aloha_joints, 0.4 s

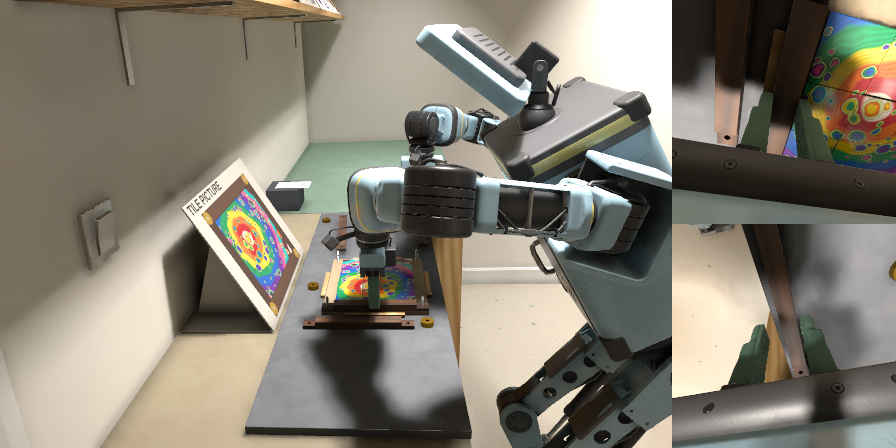R joints 116 82 -72 138 100 -100 -31, 334 -340 108, 0 0 -100, 100 -3 0, 32. L joints 137 34 -112 114 -80 74 76, 452 134 47, 0 0 -100, 1 -100 0, 23. Torso joints 375. Base. Camera 410 1130 558, 11 -94 -33, -99 -9 -5
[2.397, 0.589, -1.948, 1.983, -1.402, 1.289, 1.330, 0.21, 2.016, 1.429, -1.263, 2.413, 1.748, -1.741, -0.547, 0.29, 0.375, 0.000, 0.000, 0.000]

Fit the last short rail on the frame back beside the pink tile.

[2.397, 0.589, -1.948, 1.983, -1.402, 1.289, 1.330, 0.34, 2.016, 1.430, -1.263, 2.413, 1.748, -1.741, -0.546, 0.29, 0.375, 0.000, 0.000, 0.000]
